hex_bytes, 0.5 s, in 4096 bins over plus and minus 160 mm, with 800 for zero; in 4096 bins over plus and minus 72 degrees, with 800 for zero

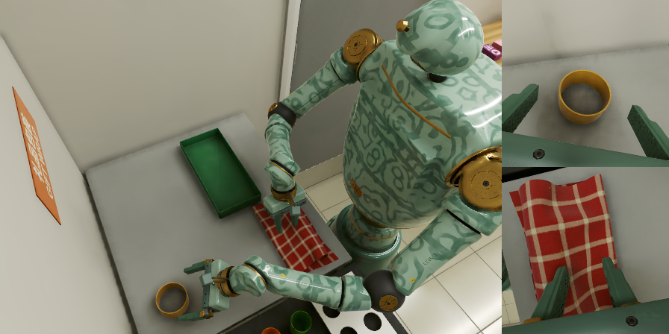R 116 957 531, 13 96 -25, -87 -1 -49, 41. L -151 948 327, -82 57 0, 0 0 100, 110. Base. Camera 1026, 1 79 61, 100 -1 0

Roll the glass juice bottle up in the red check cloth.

8185DC7C28008008009EB800800800800800800000800800800
